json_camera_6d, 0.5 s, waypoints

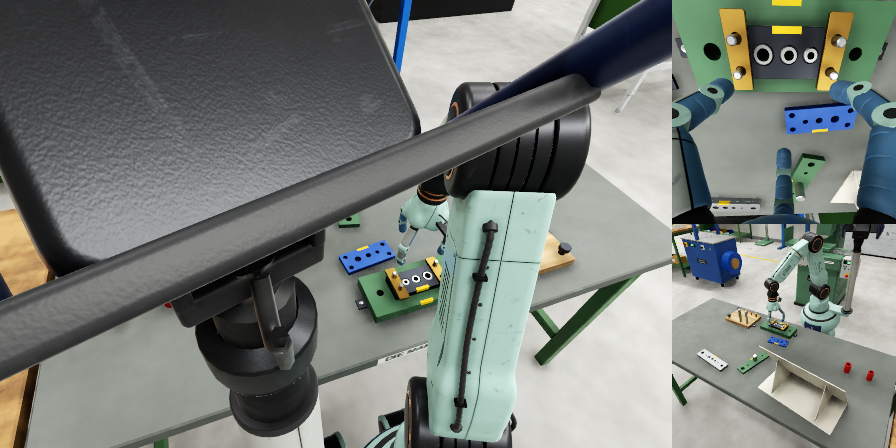R 179 48 856, -7 69 72, -98 -16 6, 98, tips 0 -60 147, 48 28 147, -48 28 147. Base. Camera 759, 3 -69 -73
{"arm": {"position": [0.179, 0.048, 0.856], "rotation": [-0.160, 0.703, -0.693, -0.985, -0.161, 0.064], "gripper": 0.098, "thumb": [0.000, -0.060, 0.147], "index": [0.048, 0.028, 0.147], "middle": [-0.048, 0.028, 0.147]}, "base": [0.000, 0.000, 0.000]}

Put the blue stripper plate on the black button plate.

{"arm": {"position": [0.120, 0.032, 0.887], "rotation": [-0.646, 0.534, -0.546, -0.762, -0.499, 0.414], "gripper": 0.096, "thumb": [0.000, -0.056, 0.147], "index": [0.048, 0.028, 0.147], "middle": [-0.049, 0.028, 0.147]}, "base": [0.000, 0.000, 0.000]}
